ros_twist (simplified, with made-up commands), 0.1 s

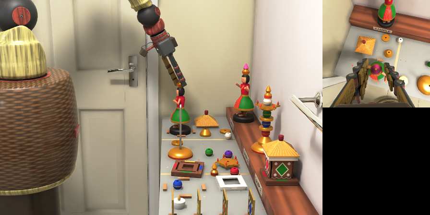R 543 300 213, 42 14 -90, 30 -95 0, 37. Camera 517 -1379 591, -3 96 -28, 100 3 -1

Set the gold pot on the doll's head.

twist: {linear: {x: 0.000, y: 0.001, z: 0.060}, angular: {x: 0.00, y: 0.00, z: 0.00}}
gripper: {position: 0.057}
